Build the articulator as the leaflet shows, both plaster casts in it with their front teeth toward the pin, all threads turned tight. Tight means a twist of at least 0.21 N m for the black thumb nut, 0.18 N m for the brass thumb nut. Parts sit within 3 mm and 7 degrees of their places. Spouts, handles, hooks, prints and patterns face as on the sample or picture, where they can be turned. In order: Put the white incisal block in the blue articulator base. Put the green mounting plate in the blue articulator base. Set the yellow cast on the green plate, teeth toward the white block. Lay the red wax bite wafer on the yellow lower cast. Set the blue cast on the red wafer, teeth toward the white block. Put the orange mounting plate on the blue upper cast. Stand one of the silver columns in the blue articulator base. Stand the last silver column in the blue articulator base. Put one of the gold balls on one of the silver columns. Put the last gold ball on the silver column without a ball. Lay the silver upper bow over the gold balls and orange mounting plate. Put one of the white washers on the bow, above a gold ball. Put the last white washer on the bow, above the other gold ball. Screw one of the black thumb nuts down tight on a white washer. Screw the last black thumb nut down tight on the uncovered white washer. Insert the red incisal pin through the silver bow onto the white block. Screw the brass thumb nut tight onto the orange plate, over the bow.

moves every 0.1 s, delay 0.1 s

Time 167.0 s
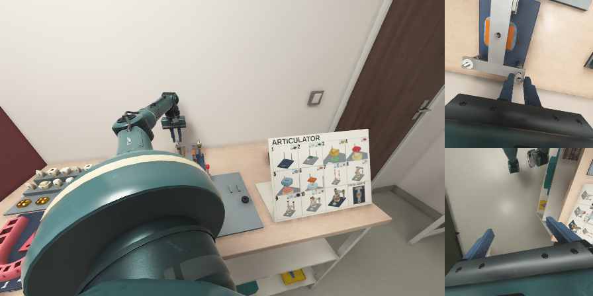C533 R597539240500600501450499587110e593498166 L440599421499600500402499481020e436548346 E560532

L500506500
L500505500
L500505500
L500505500
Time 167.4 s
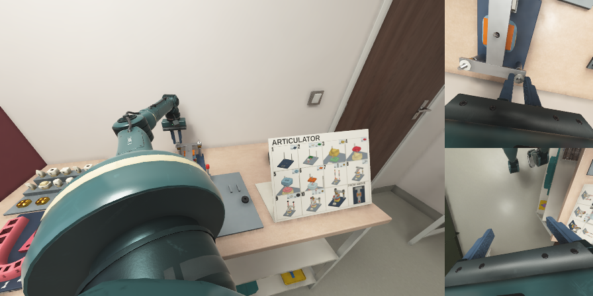C533 R597539240500600501450499587110e593498166 L440602421499600500402499481020e436549346 E560532

L500506500
L500506500
L500505501
L500503502
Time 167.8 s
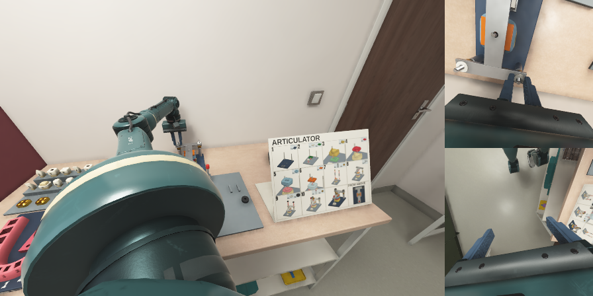C533 R597539240500600501450499587110e593498166 L440604421499600500402499481020e436549346 E560532

hold
L500500499
L501500497
L499500498
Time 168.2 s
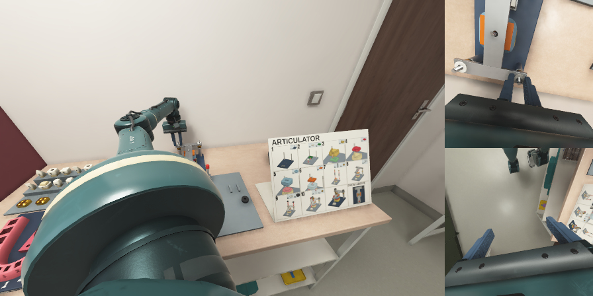C533 R597539240500600501450499587110e593498166 L440605421499600500402499481020e436549346 E560532

L498500499
L499500500
L502501501
hold
